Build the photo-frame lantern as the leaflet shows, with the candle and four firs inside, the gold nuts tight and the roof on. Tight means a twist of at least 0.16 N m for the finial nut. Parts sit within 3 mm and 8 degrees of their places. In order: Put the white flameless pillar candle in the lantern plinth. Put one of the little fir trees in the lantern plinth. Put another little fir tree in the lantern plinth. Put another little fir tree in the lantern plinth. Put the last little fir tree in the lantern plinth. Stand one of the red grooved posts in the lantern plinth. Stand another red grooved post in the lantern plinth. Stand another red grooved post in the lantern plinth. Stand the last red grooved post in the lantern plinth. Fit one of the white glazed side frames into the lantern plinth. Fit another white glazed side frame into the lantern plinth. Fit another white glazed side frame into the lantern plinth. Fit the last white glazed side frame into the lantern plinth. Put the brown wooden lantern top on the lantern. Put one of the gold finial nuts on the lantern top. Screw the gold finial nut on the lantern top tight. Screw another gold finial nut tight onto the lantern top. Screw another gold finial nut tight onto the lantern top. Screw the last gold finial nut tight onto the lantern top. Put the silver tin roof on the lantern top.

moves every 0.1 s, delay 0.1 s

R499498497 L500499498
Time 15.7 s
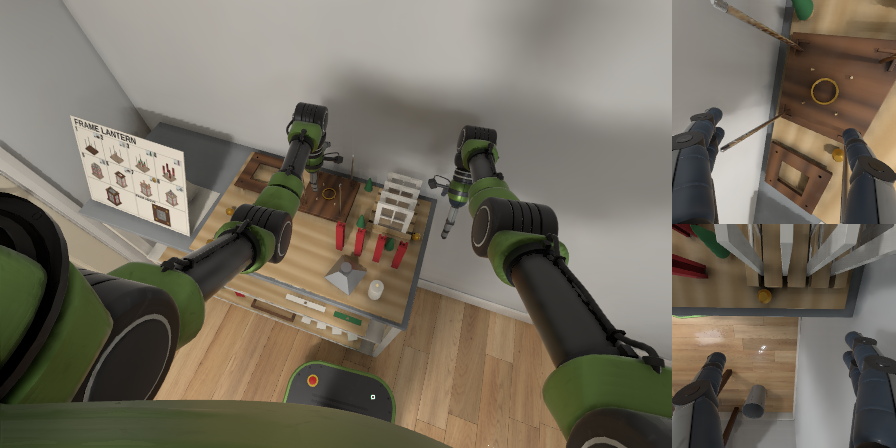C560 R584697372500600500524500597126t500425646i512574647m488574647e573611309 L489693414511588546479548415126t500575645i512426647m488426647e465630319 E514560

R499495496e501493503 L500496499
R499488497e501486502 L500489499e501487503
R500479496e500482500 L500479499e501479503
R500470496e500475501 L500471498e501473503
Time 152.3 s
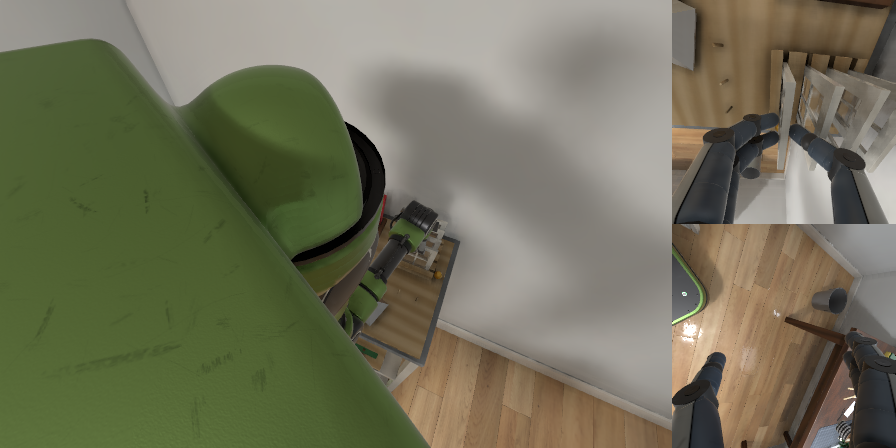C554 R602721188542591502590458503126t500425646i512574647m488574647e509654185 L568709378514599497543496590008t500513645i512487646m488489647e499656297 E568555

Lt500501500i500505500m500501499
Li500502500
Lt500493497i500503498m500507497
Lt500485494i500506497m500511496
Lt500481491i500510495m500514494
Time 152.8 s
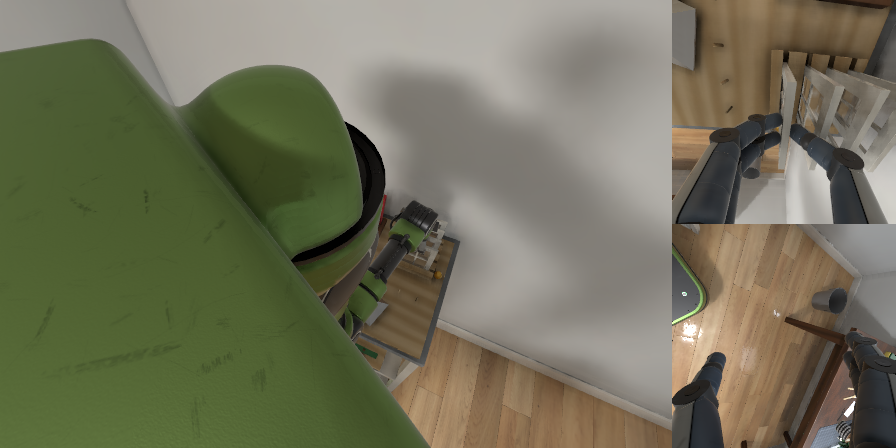C554 R602721188542591502590458503126t500425646i512574647m488574647e509654185 L568709379515599497543496590005t500513646i512490647m488490647e499656297 E568555

Lt500483492i500511495m500514494
Lm500515494
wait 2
L499489499t500485493m500514494
L499478499t500487494i500509496m500513495
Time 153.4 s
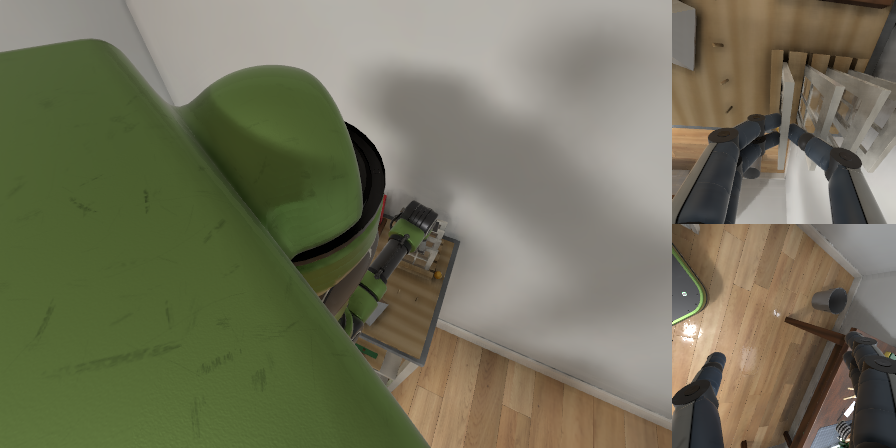C554 R602721188542591502590458503126t500425646i512574647m488574647e509654185 L568709378515599497543496590002t500510645i512490646m488491647e499656296 E568555

L499464499
L499452499500498500500t500488495i500508497m500512495
L499441499500494500500
L497432499500490500500t500489495
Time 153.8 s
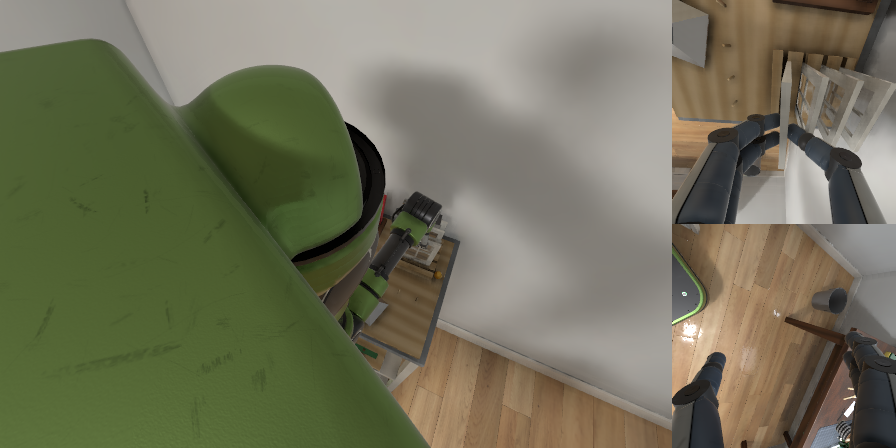C554 R602721188542591502590458503126t500425646i512574647m488574647e509654185 L568698378515599498542496590003t500510645i512490646m488491647e499656297 E568555

L493428501500485500500m500511495
L488427504499481501500
L480430513499474501500t500490496i500508497
L472436521499467500500
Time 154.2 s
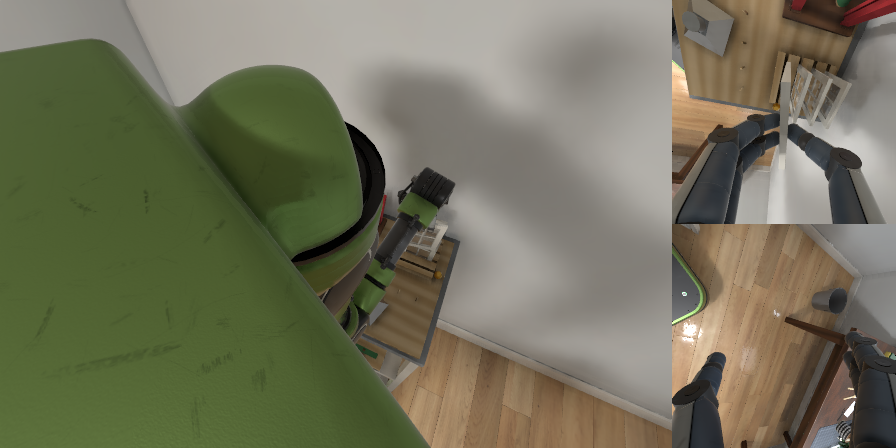C554 R602721188542591502590458503126t500425646i512574647m488574647e509654185 L566676379515599500528496596003t500510645i512489646m488491647e502655300 E568555

L463448532499460500500
L457461540500454500500
L451473545500451501500
L449481547500449501500
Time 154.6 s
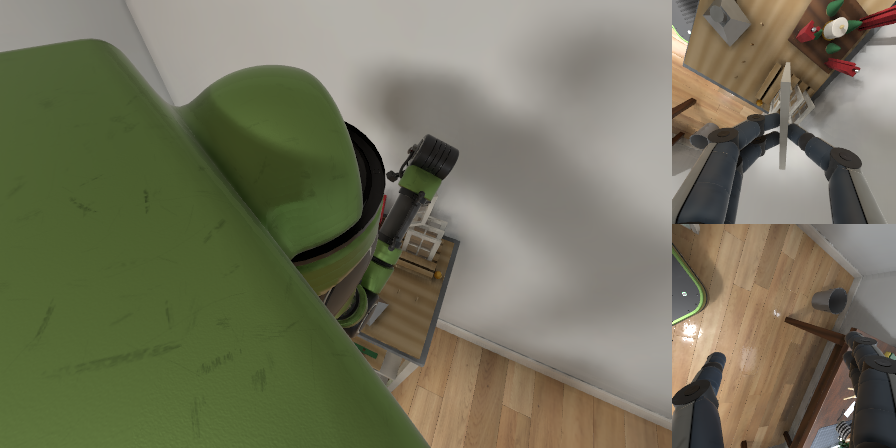C554 R602721188542591502590458503126t500425646i512574647m488574647e509654185 L555661389514599505486497599003t500510645i512489646m488491647e507653309 E568555

L447488547500450501500
L448493545501452501500
L452499541501456501500
L459503535501461501500
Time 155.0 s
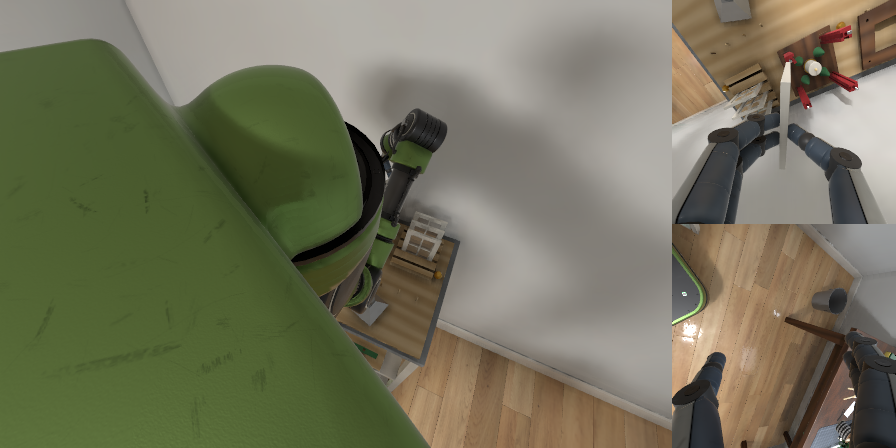C554 R602721188542591502590458503126t500425646i512574647m488574647e509654184 L540657404509599511438497578003t500510645i512489646m488491647e510649319 E568555

L468507527500466501500
L477509519500471501500
L485508511500479501500
hold
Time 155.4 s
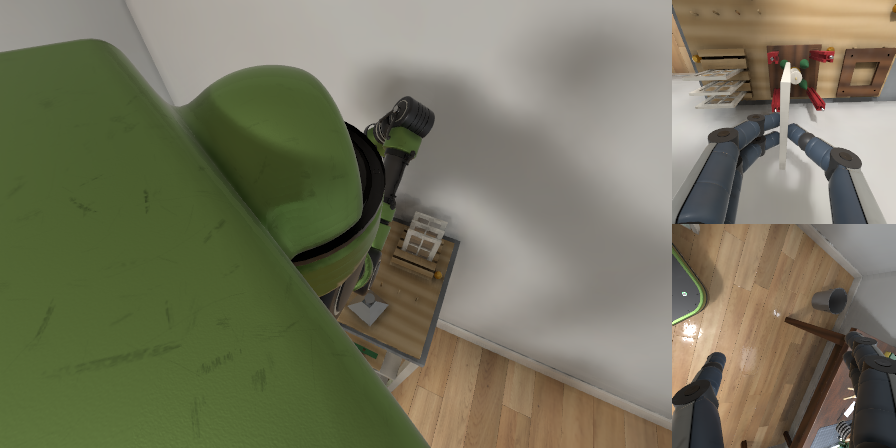C554 R602721188542591502590458503126t500425646i512574647m488574647e509654184 L530659413504599514414497550003t500510645i512489646m488491647e510646327 E568555

hold
hold
hold
hold
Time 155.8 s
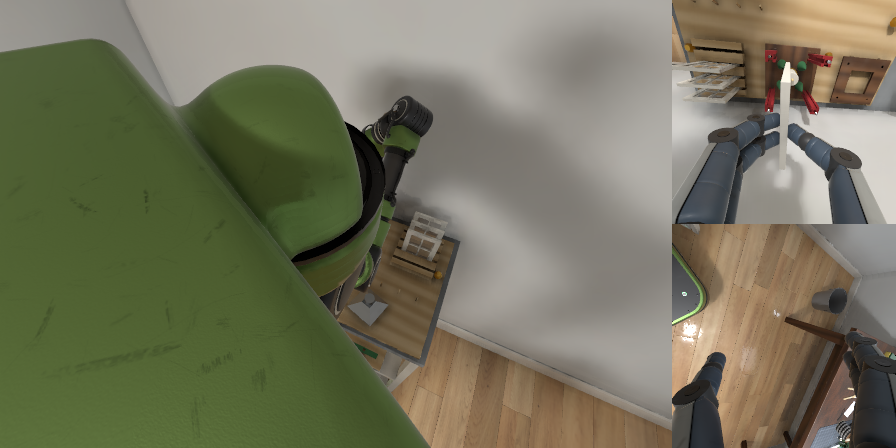C554 R602721188542591502590458503126t500425646i512574647m488574647e509654184 L528660414503599514410496544003t500510645i512489646m488491647e510645328 E568555

hold
L500498498
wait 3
L505499494501502497500
L509500490501504495500
L512501488502505493500
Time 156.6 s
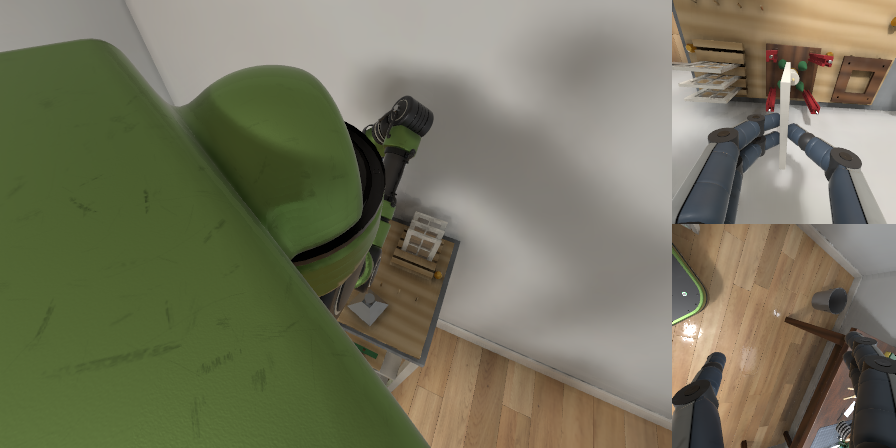C554 R602721188542591502590458503126t500425646i512574647m488574647e509654184 L529660413504599514411497545003t500510645i512489646m488491647e510645328 E568555

L512501488501505494500
L511502489501503495500
L509503491
L506507494500501498500
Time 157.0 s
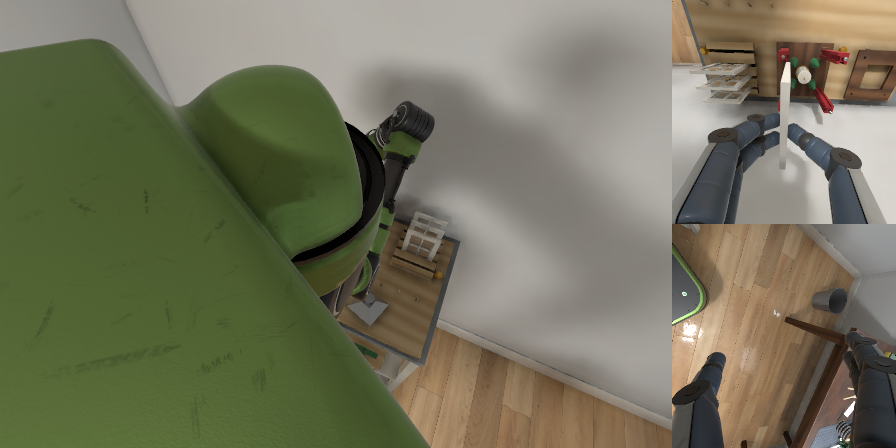C554 R602721188542591502590458503126t500425646i512574647m488574647e509654184 L533661410511598515413502549003t500510645i512489646m488491647e510647325 E568555

L503510496
L500512498
L499511499
L499507499
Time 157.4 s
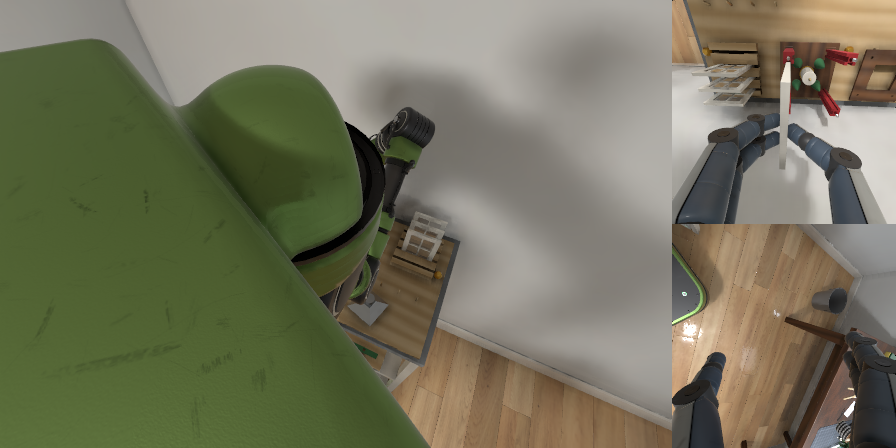C554 R602721188542591502590458503126t500425646i512574647m488574647e509654184 L535664409512598515413503550003t500510645i512489646m488491647e509648323 E568555

hold
L500501498501500500500
hold
hold
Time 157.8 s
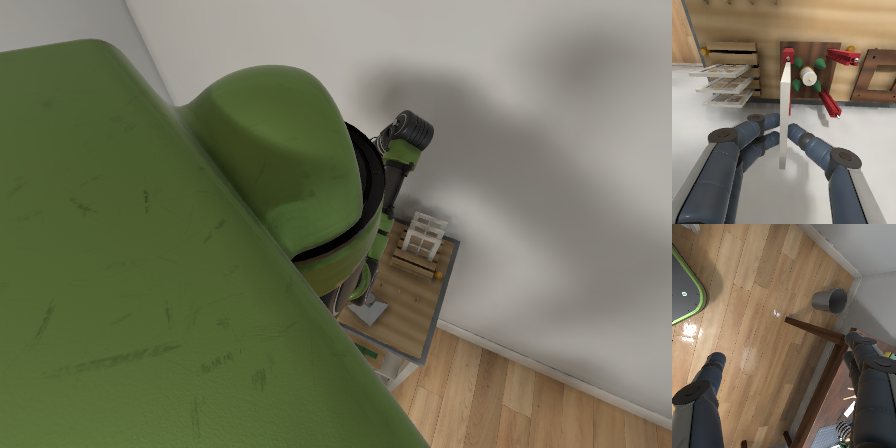C554 R602721188542591502590458503126t500425646i512574647m488574647e509654184 L535666409512598515413503550003t500510645i512489646m488491647e509648322 E568555

hold
L498499499
L498500500499500500500
L498501500
L499502499t500491496i500509496m500512495
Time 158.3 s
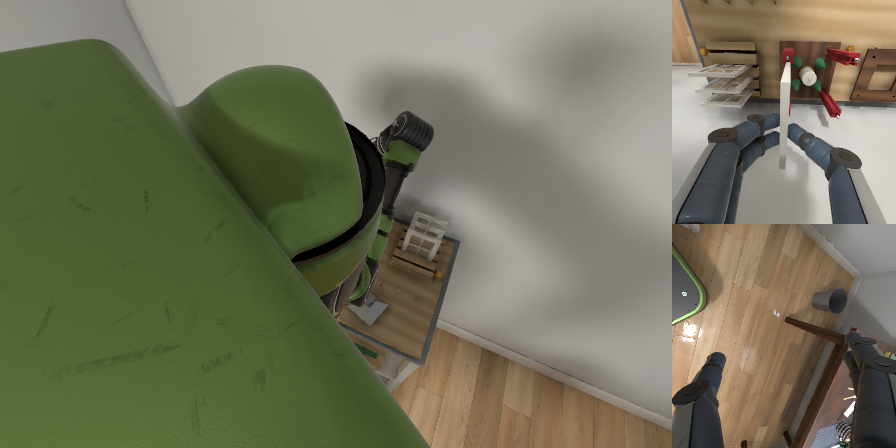C554 R602721188542591502590458503126t500425646i512574647m488574647e509654184 L534666409512598515413503550003t500510645i512489646m488491647e509649322 E568555

L499502498
L499501497
L499501497
L499502497
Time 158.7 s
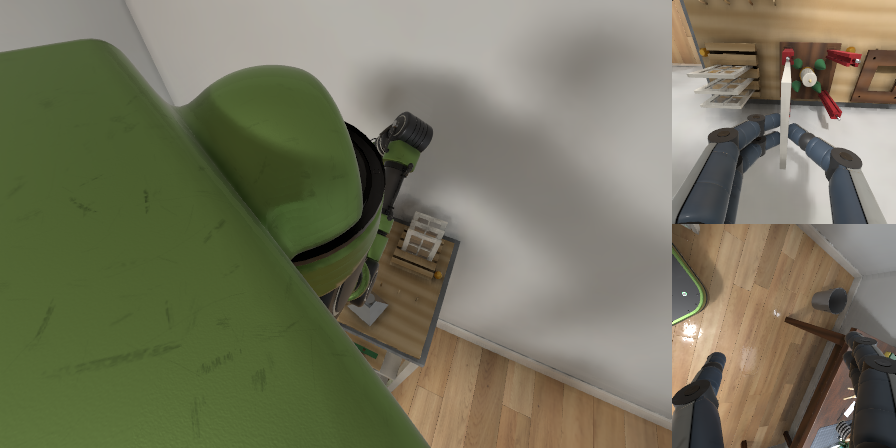C554 R602721188542591502590458503126t500425646i512574647m488574647e509654184 L534667409512598515413503550003t500511645i512490646m488491647e509649322 E568555

L499503498
L499503498
L499502499
hold
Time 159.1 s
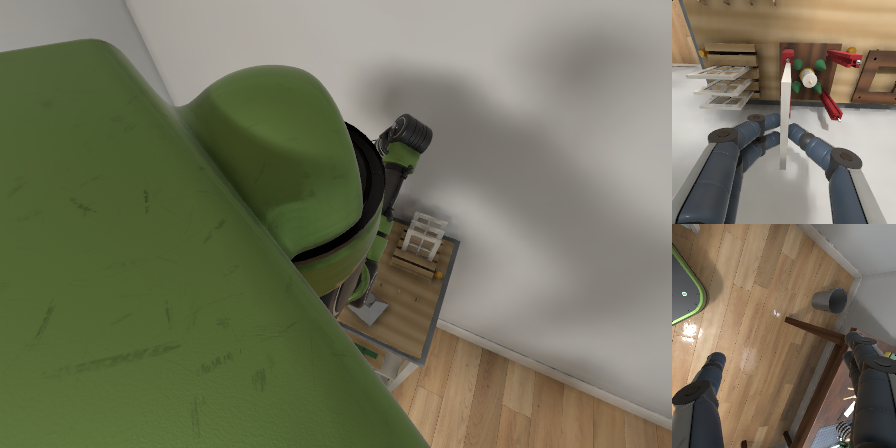C554 R602721188542591502590458503126t500425646i512574647m488574647e509654184 L534668409512598515413503550003t500511645i512490646m488491647e508649321 E568555

hold
hold
L500508500499500500500
L501518502498500501500
L502531503
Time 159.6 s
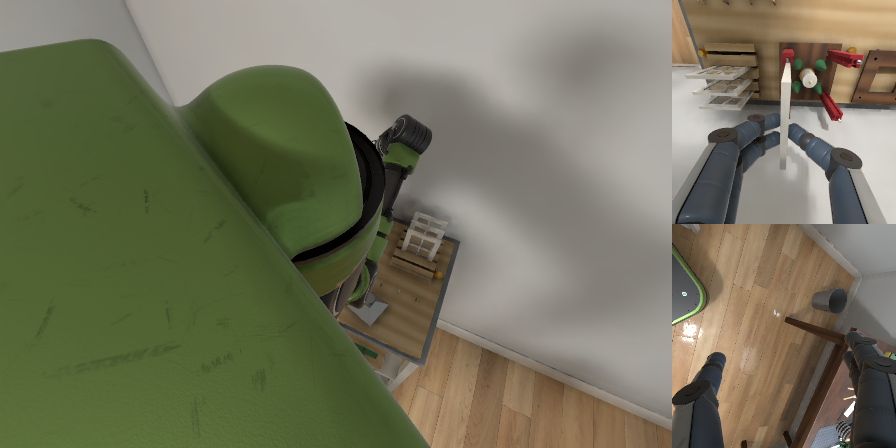C554 R602721188542591502590458503126t500425646i512574647m488574647e509654184 L534669409512598515413503550003t500511645i512490646m488491647e508649321 E568555

L502541503498500502500
L501549502
L500552500499500501500
L500550499
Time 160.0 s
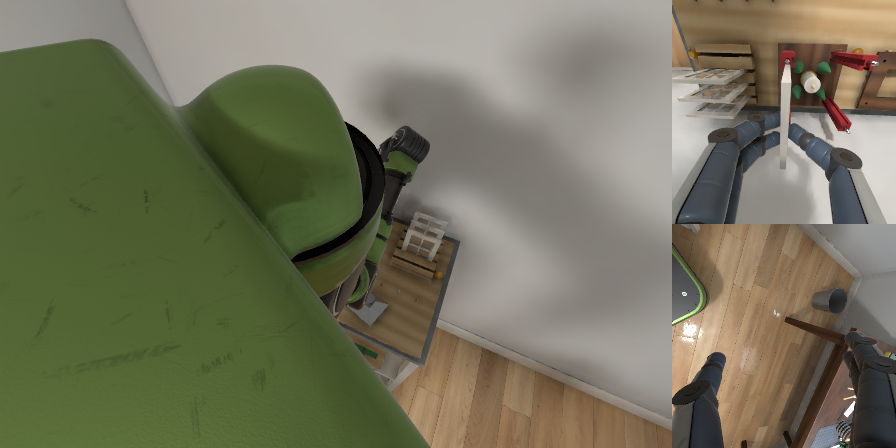C554 R602721188542591502590458503126t500425646i512574647m488574647e509654184 L535681410510599512413503550003t500511645i512490646m488491647e508649320 E568555

L499546498
L499540498
L499534498
L500526499
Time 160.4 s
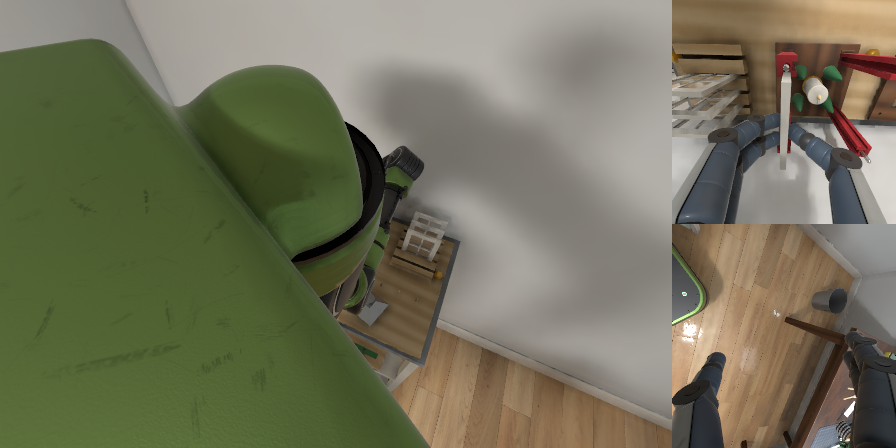C554 R602721188542591502590458503126t500425646i512574647m488574647e509654184 L535696410510599511413503550003t500511645i512490646m488491647e507650318 E568555

L500519499
L500513499
L499509499
L499505499
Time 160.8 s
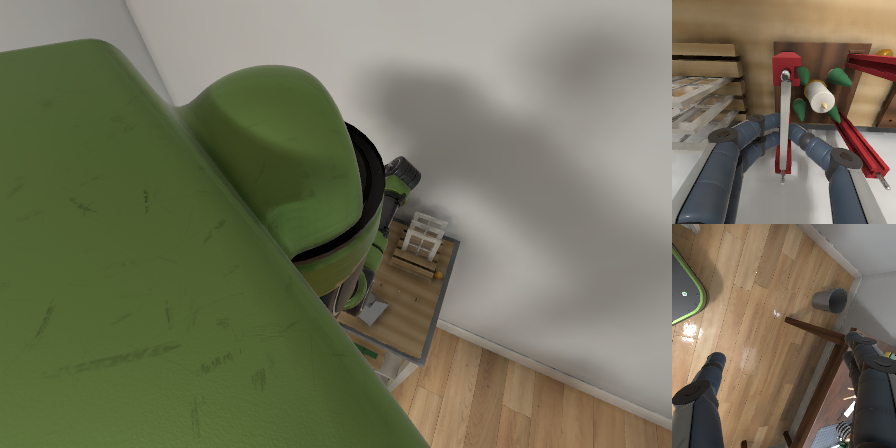C554 R602721188542591502590458503126t500425646i512574647m488574647e509654184 L535704410510599512413503550003t500511645i512490646m488491647e507651318 E568555

hold
hold
hold
Lt500495499i500504499m500506498
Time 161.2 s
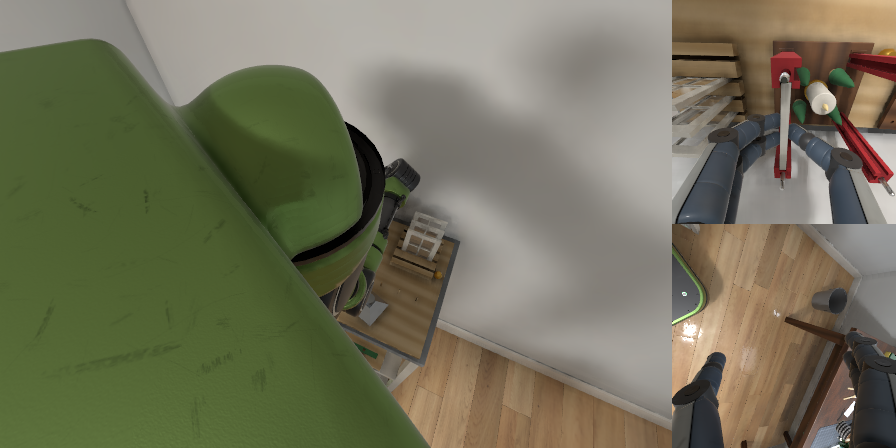C554 R602721188542591502590458503126t500425646i512574647m488574647e509654185 L535705410510599512413503550003t500511646i512490646m488491647e507651318 E568555

Lt500500501i500500501m500501500
Lt500502500i500498500m500498500
Lt500503500i500497500m500497500
Lt500503499i500496499m500496499
Lt500507500i500493500m500491500
Li500495500m500493500
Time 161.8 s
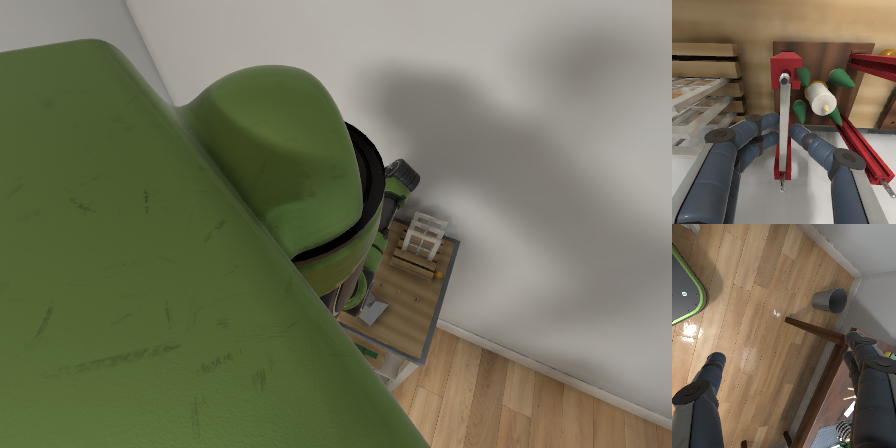C554 R602721188542591502590458503126t500425646i512574647m488574647e509654184 L535705410510599512413503550010t500515646i512486646m488488647e507651317 E568555

Lt500504500
hold
Li500499500
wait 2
L499494499
L499484499
